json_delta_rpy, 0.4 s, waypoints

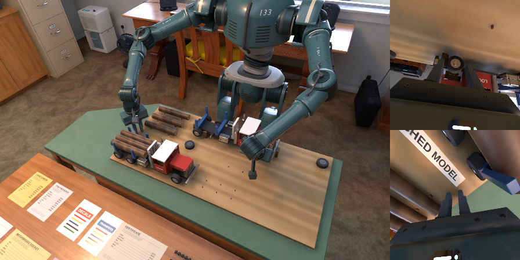R 515 -356 24, 0 0 -100, 87 -50 0, 16. L 443 199 62, -61 0 -79, 0 -100 0, 50. Base. Camera 1116 342 845, -61 -39 -69, -49 87 -6

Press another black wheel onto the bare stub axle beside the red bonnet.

{"right": {"position": {"x": -1.7, "y": 1.0, "z": -13.0}, "rotation": {"roll": 0.3, "pitch": 0.1, "yaw": 0.0}}, "left": {"position": {"x": 15.1, "y": 33.9, "z": 37.6}, "rotation": {"roll": 0.5, "pitch": -13.7, "yaw": -8.2}, "grip": 0.56}}
